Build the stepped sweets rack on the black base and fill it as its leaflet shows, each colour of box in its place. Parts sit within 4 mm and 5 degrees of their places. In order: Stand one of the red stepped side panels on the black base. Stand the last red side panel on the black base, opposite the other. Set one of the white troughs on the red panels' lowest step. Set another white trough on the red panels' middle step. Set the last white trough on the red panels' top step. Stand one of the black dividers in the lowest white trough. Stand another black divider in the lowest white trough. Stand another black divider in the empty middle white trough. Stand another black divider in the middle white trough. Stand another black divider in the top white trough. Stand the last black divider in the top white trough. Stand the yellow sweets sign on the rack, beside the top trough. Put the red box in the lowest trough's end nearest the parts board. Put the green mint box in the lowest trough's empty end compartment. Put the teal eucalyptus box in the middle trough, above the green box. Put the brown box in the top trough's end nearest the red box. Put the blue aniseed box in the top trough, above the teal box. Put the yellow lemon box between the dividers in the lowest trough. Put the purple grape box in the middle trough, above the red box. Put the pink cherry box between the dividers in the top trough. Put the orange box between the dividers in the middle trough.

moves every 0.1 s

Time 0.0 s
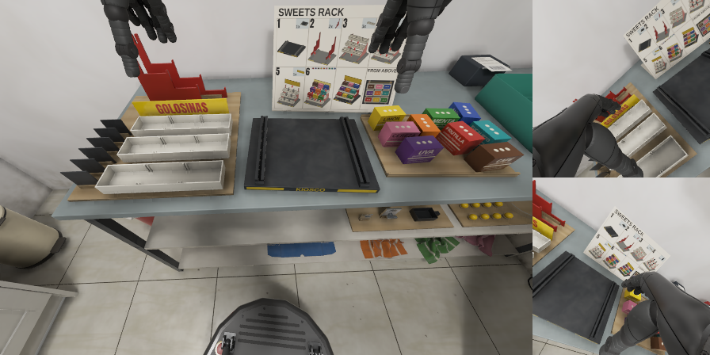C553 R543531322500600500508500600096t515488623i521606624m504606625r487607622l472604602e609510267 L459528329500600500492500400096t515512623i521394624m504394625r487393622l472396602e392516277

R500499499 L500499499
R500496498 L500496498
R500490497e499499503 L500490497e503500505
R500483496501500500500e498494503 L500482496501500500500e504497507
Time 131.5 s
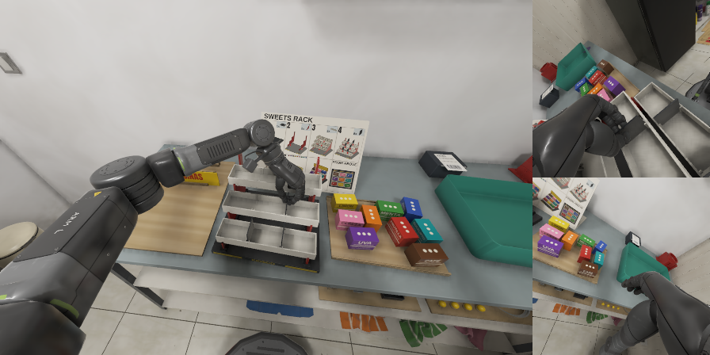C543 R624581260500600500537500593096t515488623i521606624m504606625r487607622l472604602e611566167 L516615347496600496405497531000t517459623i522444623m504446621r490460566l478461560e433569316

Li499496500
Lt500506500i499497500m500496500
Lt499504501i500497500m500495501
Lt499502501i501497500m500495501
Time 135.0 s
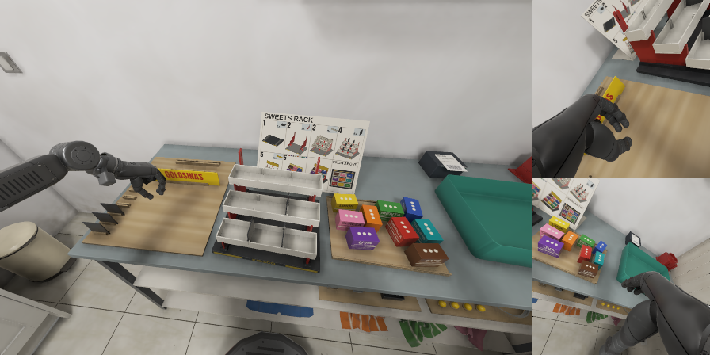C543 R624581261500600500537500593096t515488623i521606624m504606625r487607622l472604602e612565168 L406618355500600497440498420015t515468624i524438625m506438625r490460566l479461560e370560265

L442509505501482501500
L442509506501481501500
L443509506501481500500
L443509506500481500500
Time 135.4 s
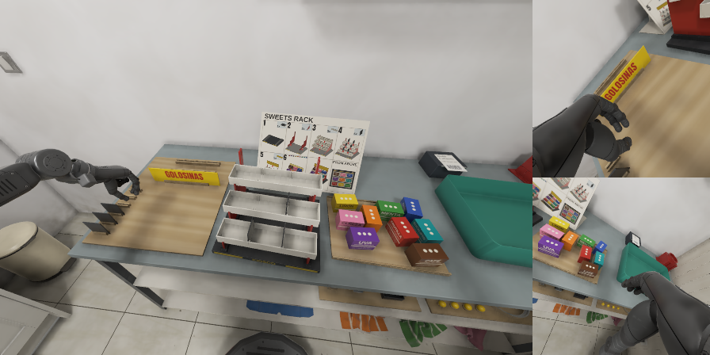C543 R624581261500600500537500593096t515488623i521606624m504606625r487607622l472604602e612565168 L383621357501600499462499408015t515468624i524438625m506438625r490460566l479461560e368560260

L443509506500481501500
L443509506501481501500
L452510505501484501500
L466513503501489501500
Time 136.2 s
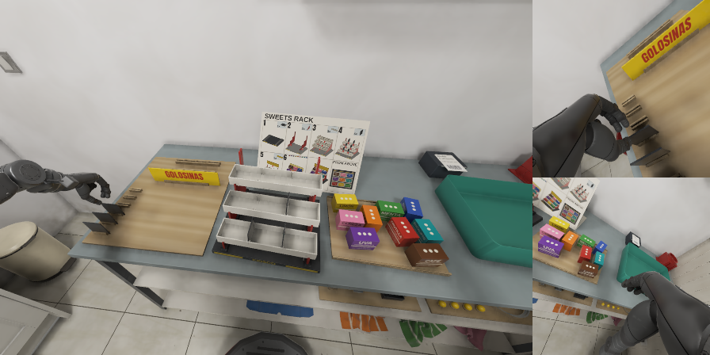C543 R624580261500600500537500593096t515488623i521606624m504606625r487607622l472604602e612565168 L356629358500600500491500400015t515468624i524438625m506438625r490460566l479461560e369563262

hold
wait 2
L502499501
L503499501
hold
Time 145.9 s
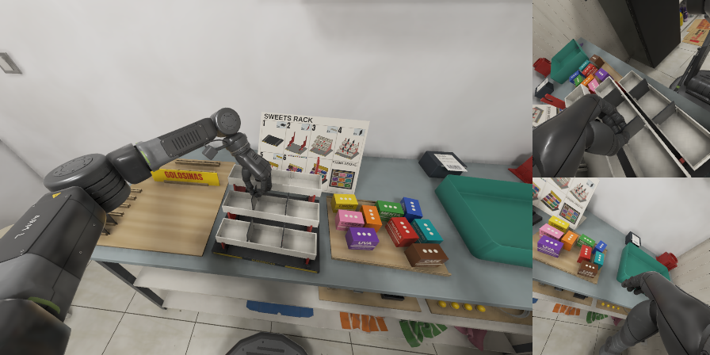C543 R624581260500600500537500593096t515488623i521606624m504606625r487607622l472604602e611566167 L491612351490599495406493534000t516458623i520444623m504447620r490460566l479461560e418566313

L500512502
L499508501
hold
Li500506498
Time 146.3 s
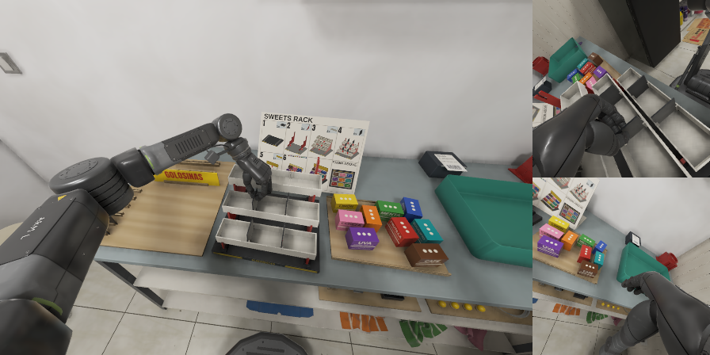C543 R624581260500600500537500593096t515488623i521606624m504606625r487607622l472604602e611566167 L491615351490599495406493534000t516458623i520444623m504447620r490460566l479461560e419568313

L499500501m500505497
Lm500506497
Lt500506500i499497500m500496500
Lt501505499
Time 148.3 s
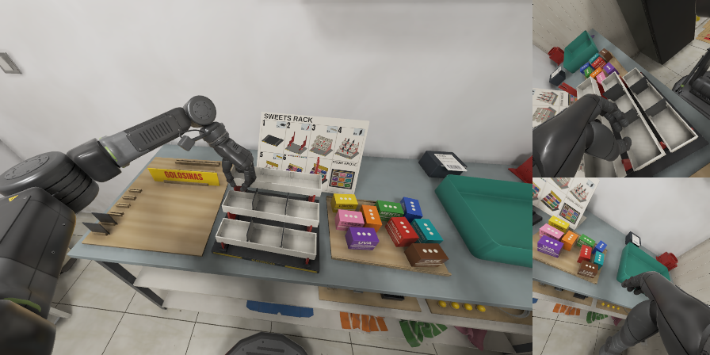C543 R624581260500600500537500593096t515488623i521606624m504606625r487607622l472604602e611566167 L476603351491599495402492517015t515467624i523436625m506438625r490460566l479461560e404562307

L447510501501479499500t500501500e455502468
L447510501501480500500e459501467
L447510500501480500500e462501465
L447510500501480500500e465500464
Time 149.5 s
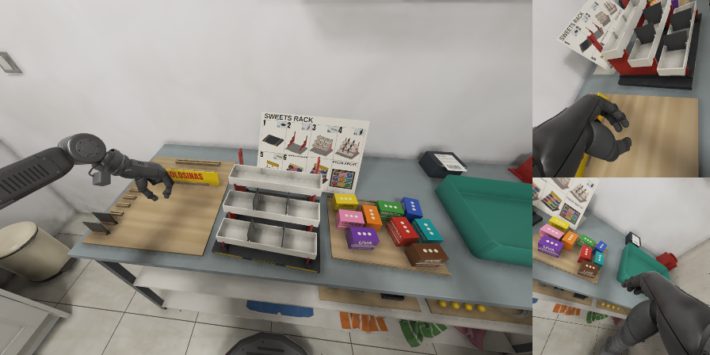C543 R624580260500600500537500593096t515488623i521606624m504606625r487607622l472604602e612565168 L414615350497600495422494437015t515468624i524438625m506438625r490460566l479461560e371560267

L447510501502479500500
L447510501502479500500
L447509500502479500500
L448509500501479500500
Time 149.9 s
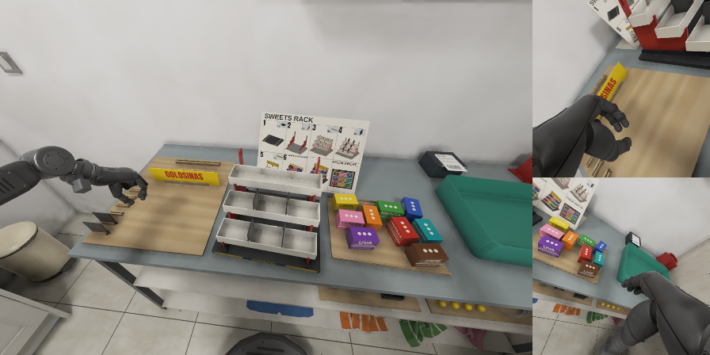C543 R624580261500600500537500593096t515488623i521606624m504606625r487607622l472604602e612565168 L394619350499600497443497418015t515468624i524438625m506438625r490460566l479461560e368559257

L448510500501480500500
L448510501501480500500
L447510501502479500500
L448509501502479500500
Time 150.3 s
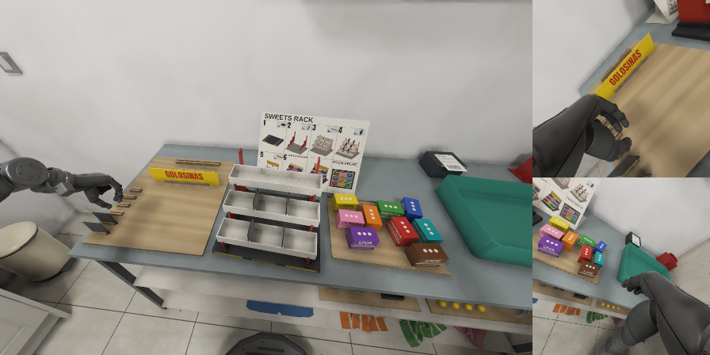C543 R624580261500600500537500593096t515488623i521606624m504606625r487607622l472604602e612565168 L373623349500600498468498405015t515468624i524438625m506438625r490460566l479461560e366558253

L450510500501480501500
L460513501501484501500
L474515501501490500500
L488511501
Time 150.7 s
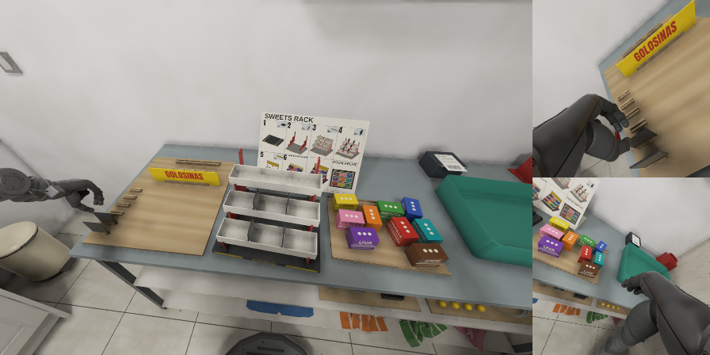C543 R624580261500600500537500593096t515488623i521606624m504606625r487607622l472604602e612565168 L357628349501600500490500400015t515468624i524438625m506438625r490460566l479461560e367559253

L496504501500498501500
hold
hold
hold
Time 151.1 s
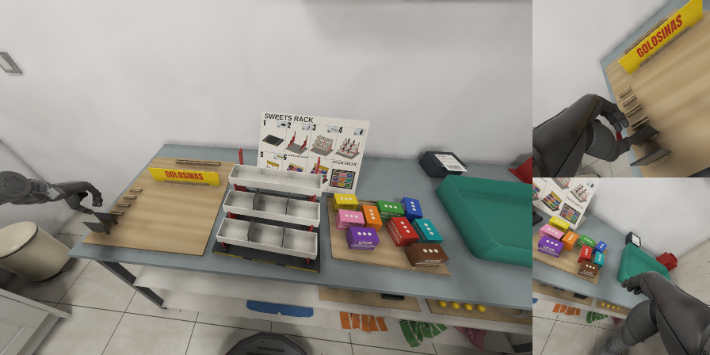C543 R624580261500600500537500593096t515488623i521606624m504606625r487607622l472604602e612565168 L355629349500600500492500400015t515468624i524438625m506438625r490460566l479461560e367559253

hold
hold
L502499501
L503499501
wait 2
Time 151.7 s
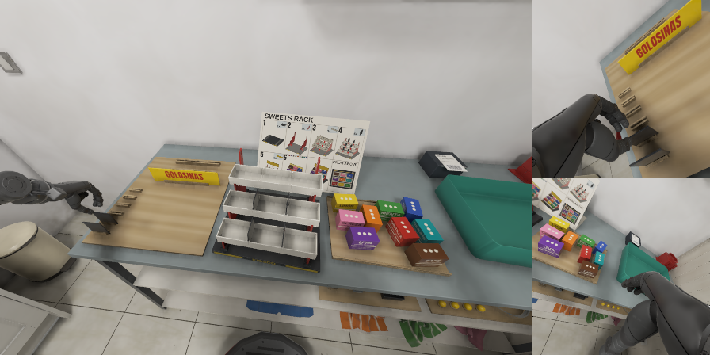C543 R624580261500600500537500593096t515488623i521606624m504606625r487607622l472604602e612565168 L356629349500600500492500400015t515468624i524438625m506438625r490460566l479461560e367559253

hold
L501509500
L501519500
L501524500
L501522501
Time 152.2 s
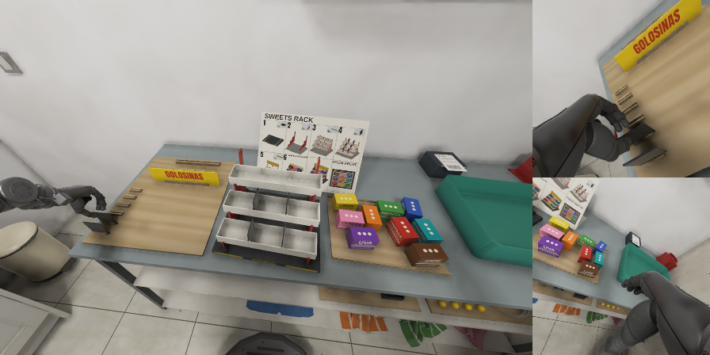C543 R624580261500600500537500593096t515488623i521606624m504606625r487607622l472604602e612565168 L356635349500600500492500400015t515468624i524438625m506438625r490460566l479461560e367560254

L501514501
hold
hold
L501499500
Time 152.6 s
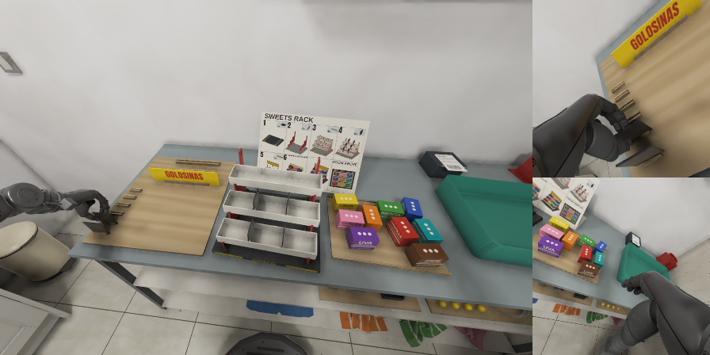C543 R624580261500600500537500593096t515488623i521606624m504606625r487607622l472604602e612565168 L356638349500600500492500400015t515468624i524438625m506438625r490460566l479461560e367561255

hold
Lt502488498i498507498m498507497
hold
Lt502488498i498507498m499507497
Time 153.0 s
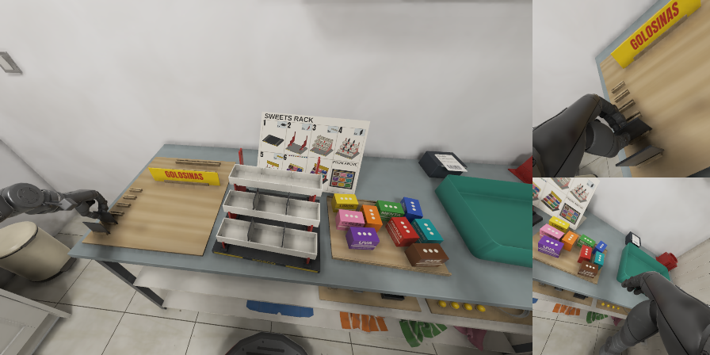C543 R624580261500600500537500593096t515488623i521606624m504606625r487607622l472604602e612565168 L356638348500600500492500400001t516459623i522444624m505443623r490460566l479461560e367561255

Lt502488496i499507497m500507496
Lt502485494i499507497
Li499507497
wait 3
Li500507497
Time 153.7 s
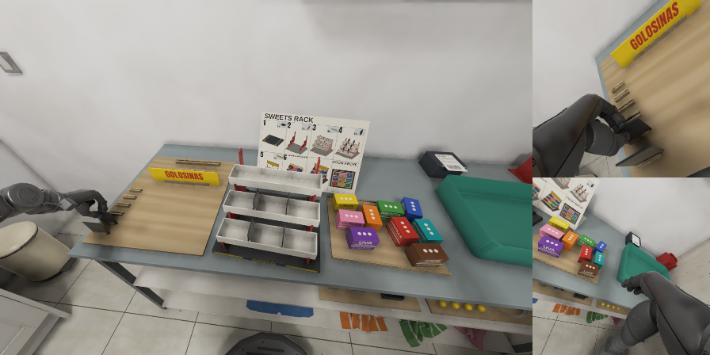C543 R624580261500600500537500593096t515488623i521606624m504606625r487607622l472604602e612565168 L356638348500600500492500400000t516458623i521445623m505444622r490460566l479461560e367561255

hold
hold
L501499501500505499500
L501497501500509499500
L501490501500508500500
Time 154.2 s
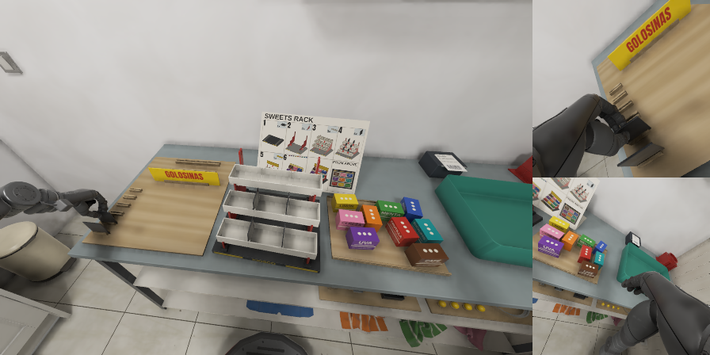C543 R624580261500600500537500593096t515488623i521606624m504606625r487607622l472604602e612565168 L356638348501600500484500401000t517457623i522444623m505445622r490460566l479461560e367562255

L501481501
L500470501
L500464501
L501466501
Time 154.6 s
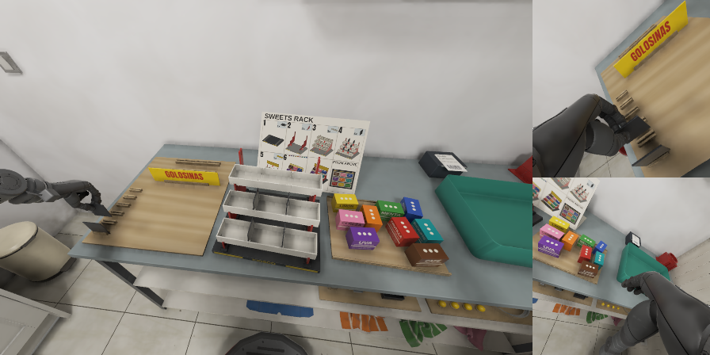C543 R624580261500600500537500593096t515488623i521606624m504606625r487607622l472604602e612565168 L356626349500600500483500402000t517457623i522444623m505445622r490460566l479461560e367559253

L501474501
L501486501
L501494501
hold
hold
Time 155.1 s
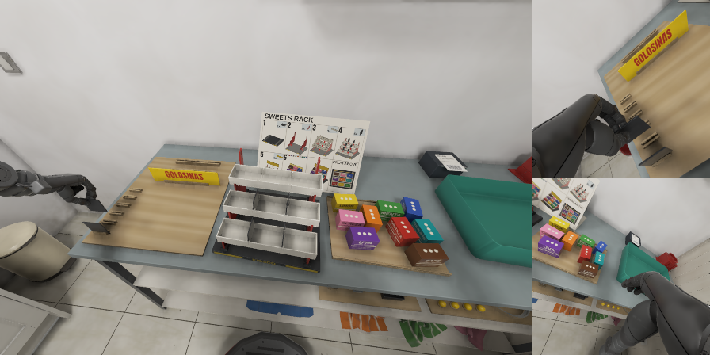C543 R624580261500600500537500593096t515488623i521606624m504606625r487607622l472604602e612565168 L356621348500600500483500401000t517457623i522444623m505445622r490460566l479461560e366558252

L503487501
L509476501500501500500
L526471502501507500500
L543476503501513501500
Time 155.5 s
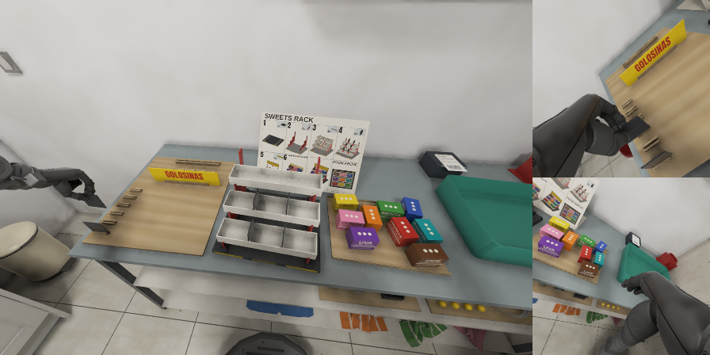C543 R624580261500600500537500593096t515488623i521606624m504606625r487607622l472604602e613565168 L360614349500600501480501402000t517457623i522444623m505445622r490460566l479461560e366557250

L556482504501517501500
L560486504501517501500
L562489504501518500500
L561488503502518500500
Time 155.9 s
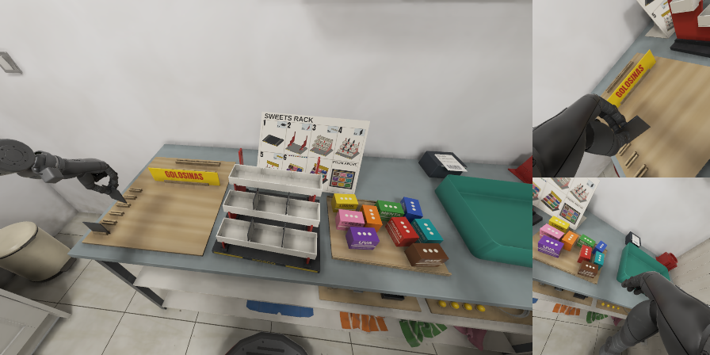C543 R624580261500600500537500593096t515488623i521606624m504606625r487607622l472604602e612565168 L382608350499600502458502409000t517457623i522444623m505445622r490460566l479461560e366557252

L561488503502518500500
L560488503502518501500
L560489504501518501500
L560489504501518500500
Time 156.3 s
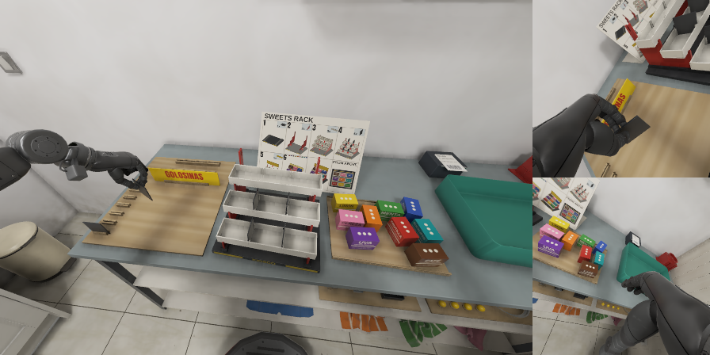C543 R624580261500600500537500593096t515488623i521606624m504606625r487607622l472604602e612565168 L406604351499600505437503423000t517457623i522444623m505445622r490460566l479461560e368559258

L561489504501518500500e509504527
L560489503502518501500
L560488503502518501500
L560489503501518500500
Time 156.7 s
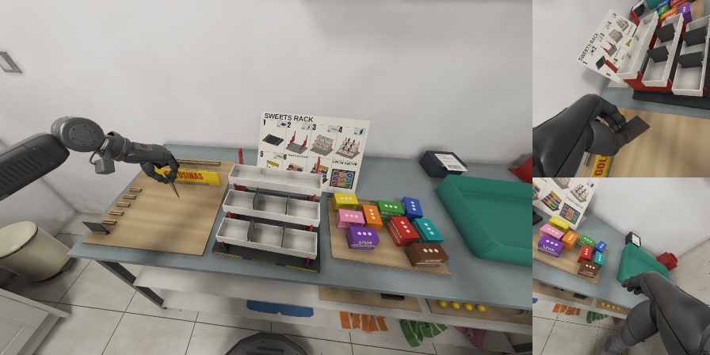C543 R624580260500600500537500593096t515488623i521606624m504606625r487607622l472604602e612565168 L430599353499600508420504441000t517457623i522444623m505445622r490460566l479461560e372561270

L560488504501518500500
L560489504502518500500
L560488504502518500500
L559489503502518500500e530499538
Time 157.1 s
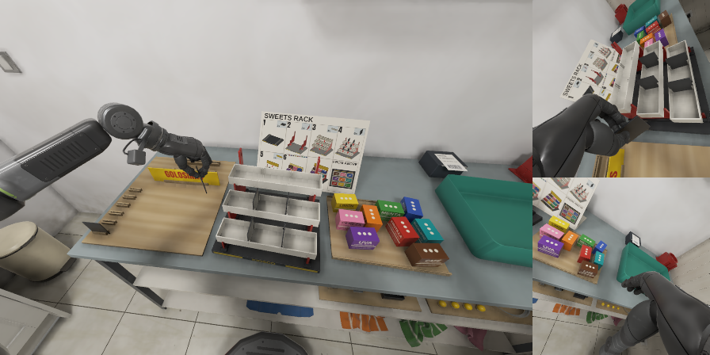C543 R624580260500600500537500593096t515488623i521606624m504606625r487607622l472604602e612565167 L453595354501599510408505462000t517457623i522444623m505445622r490460566l479461560e381563285

L560489503502518501500
L559489503502517501500
L559489504501517501500
L559489504502518500500
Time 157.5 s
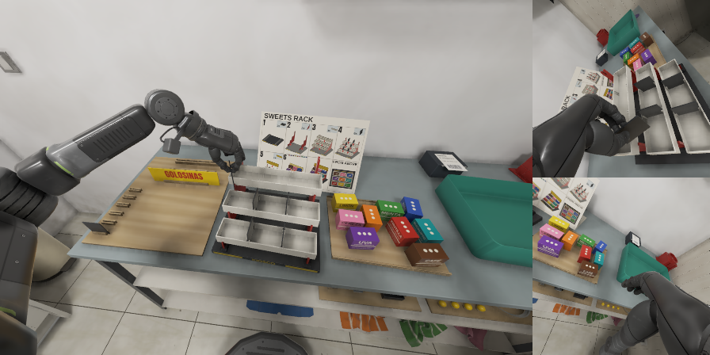C543 R624580260500600500537500593096t515488623i521606624m504606625r487607622l472604602e612565167 L477590355502599512401504486000t517457623i522444623m505445622r490460566l479461560e395562300

L559488504502518500500
L559489503502518500500e550491528
L559488503502518501500
L558490504502517501500
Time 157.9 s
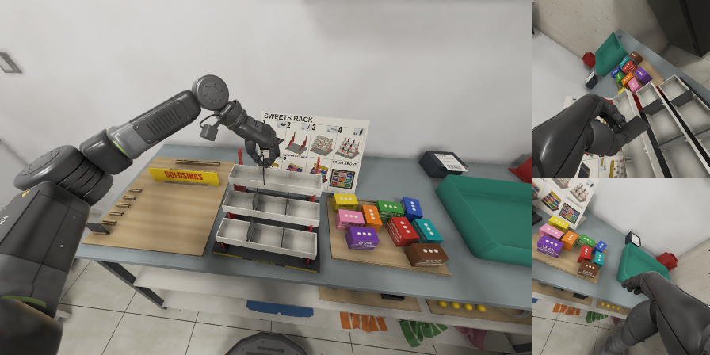C543 R624581260500600500537500593096t515488623i521606624m504606625r487607622l472604602e612566167 L500586357504599514401503511000t517457623i522444623m505445622r490460566l479461560e415560312

L553498508502515500500
L544508513501512500500
L527516517
L512519516501502500500
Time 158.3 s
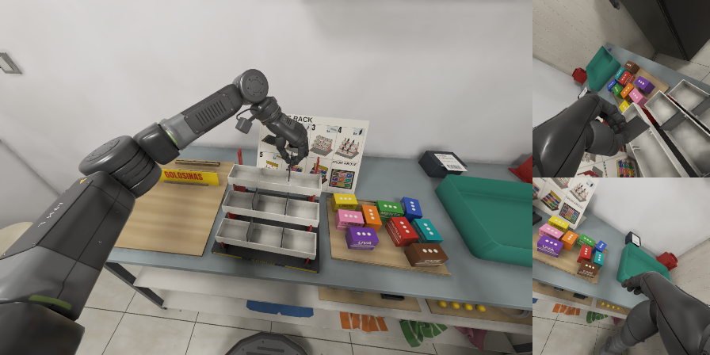C543 R624581260500600500537500593096t515488623i521606624m504606625r487607622l472604602e611566167 L518588361506599514404502527000t517457623i522444623m505445622r490460566l479461560e435559318

L501514511
hold
hold
hold
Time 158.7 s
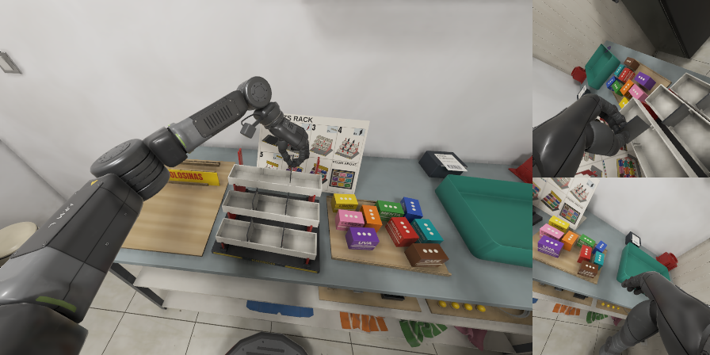C543 R624581260500600500537500593096t515488623i521606624m504606625r487607622l472604602e611565167 L519592364506599515404501527000t517457623i522444623m505445622r490460566l479461560e437561318

hold
hold
hold
L497499501
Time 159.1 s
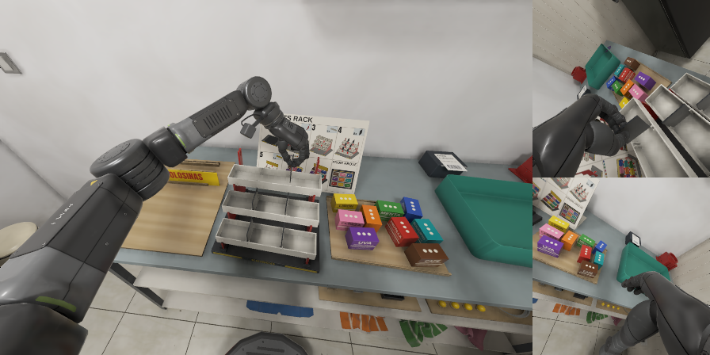C543 R624581260500600500537500593096t515488623i521606624m504606625r487607622l472604602e611566167 L519592364506599515404501527000t517457623i522444623m505445622r490460566l479461560e437561318

hold
L498499500
hold
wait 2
L499501501
